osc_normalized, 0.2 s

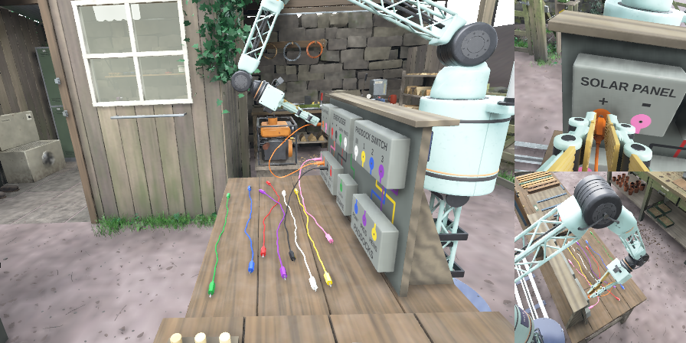R 544 -117 299, -87 0 -50, 0 100 0, 13. Camera 757 1141 494, 2 -95 -32, -100 -1 -4

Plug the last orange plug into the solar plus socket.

[-0.062, 0.001, -0.003, 0.000, 0.000, 0.000, 1.00]
